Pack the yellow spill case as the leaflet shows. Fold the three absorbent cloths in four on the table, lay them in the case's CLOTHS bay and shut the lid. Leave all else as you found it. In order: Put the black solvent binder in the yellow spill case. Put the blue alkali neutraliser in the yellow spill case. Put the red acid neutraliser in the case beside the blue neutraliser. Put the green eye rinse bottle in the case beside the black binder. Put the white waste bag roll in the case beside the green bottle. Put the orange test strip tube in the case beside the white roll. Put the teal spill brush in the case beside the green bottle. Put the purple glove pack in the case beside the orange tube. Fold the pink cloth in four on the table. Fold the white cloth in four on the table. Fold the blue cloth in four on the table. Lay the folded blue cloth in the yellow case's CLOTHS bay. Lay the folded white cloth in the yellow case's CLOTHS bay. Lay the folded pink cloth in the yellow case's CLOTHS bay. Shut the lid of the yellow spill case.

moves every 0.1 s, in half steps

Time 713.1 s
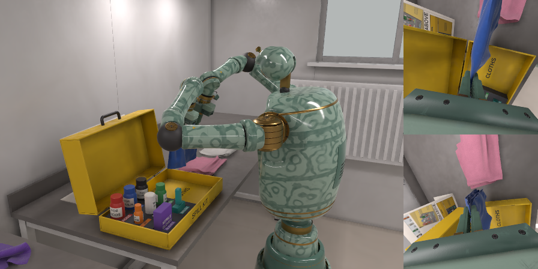C516 R489599629470594516584534459004e553532675 L471599593470594516584534459005e473575521

R472498458 L473500457e507510456
R468498460501496502500 L470498459e507512458
R465498462 L468498460e508514464
R463500463 L465500462
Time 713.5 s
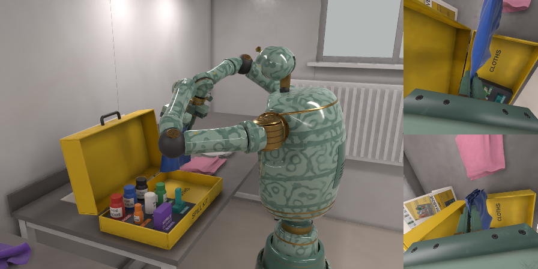C516 R481599621470594516585534460004e547533665 L464599584469594516585534460005e475578512

R462500466 L462502466499498503500
R461502468499500503500 L458502467
R459502469 L458502467501500502500
R458502467502500504500 L458500467
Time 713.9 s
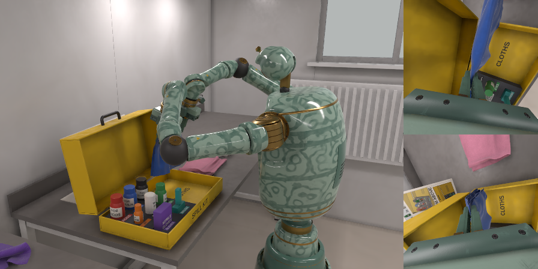C516 R472600614469594515585534460004e541537656 L455600577469594516585535460005e476581505

R461504468 L461502468
R463506472 L465508471
R468516483 L469518480502498504500e507530492
R477528490500500504500 L477526490
